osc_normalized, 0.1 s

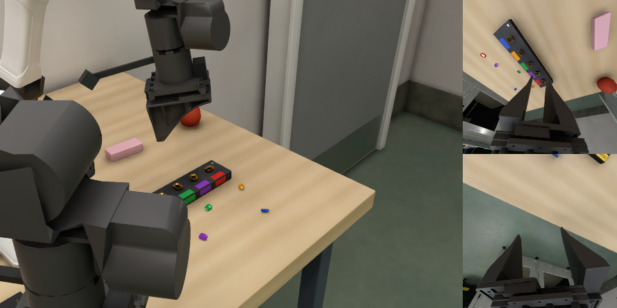R 397 -295 972, -3 2 -100, -5 100 2, 75. L 394 164 967, 15 1 -99, -20 98 -2, 26. Camera 604 -558 1400, -11 84 -54, 99 14 2

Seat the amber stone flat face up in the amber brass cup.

[0.000, 0.000, 0.000, 0.000, 0.000, 0.000, -1.00, 0.136, 0.016, -0.052, 0.014, -0.043, 0.055, 0.30]
